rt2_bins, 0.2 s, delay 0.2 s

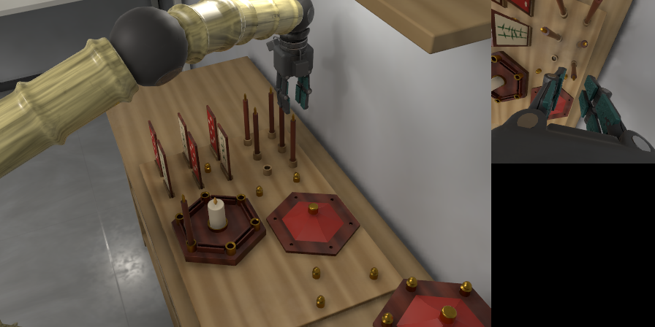R 984 -110 223, -1 0 -100, 97 -24 -1, 36. Base. Camera 274 -974 974, 41 64 -65, 81 -58 -5

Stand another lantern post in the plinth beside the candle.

0 128 128 127 128 128 128 174 128 128 128
